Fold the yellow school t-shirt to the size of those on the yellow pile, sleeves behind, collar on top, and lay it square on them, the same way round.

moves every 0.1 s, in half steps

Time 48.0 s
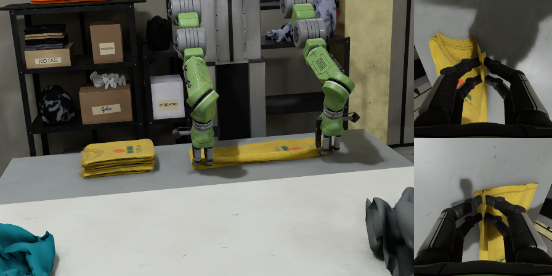C516 R488644678494590544488456589000t518493647i518509647m482509647r482492647e483556721 L588643691494590543512544411000t519507646i518491647m482494647r482510646e582555734

hold
R499496503t500534476i500455464m500455463r500547462 Lt499468477i500545464m500544463r500456466
Rt500519487i500470480m500470479r500531479 L499496503t499482488i500530480m500528479r500470481
R499494503t500491498i500502496m500502496r500498496 Lt500509498i500498496m500495496r500502497
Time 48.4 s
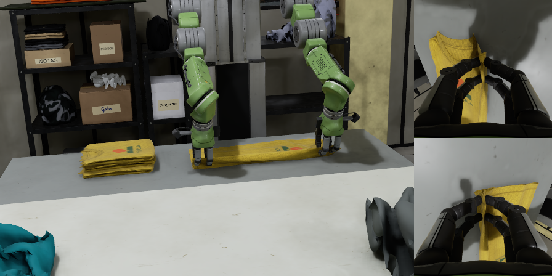C516 R488644677494590544488456589000t518493647i518509647m482509647r482492647e483556720 L588643691494590543512544411000t519507646i518491647m482494647r482510646e582555734

R499494503t500473500i500525500m500525500r500474500 L499494503498500501500t500527501i500475500m500473500r500524501
R498494501t500471501i500531501m500529500r500469500 L501494502t500530501i500470501m500469500r500529501
R499496503497500499500m500525501 Lt500521501m500474502
R501496502t500494500i500510500m500510500r500489500 L499496503499500498500t500506500i500490500m500490500r500509500
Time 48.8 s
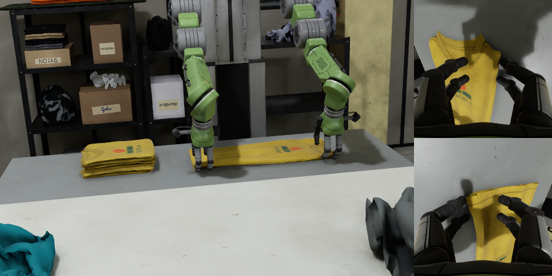C516 R488643677494590543488457589056t518463646i518536646m482536646r482464646e483556721 L588643690494590543512543411057t519537647i518464646m482464646r482536646e582555734

R501496502m500502500r500498500 L498496501i500498500
R500492500
R498494501m500499500 L498496501
L499496503498500501500
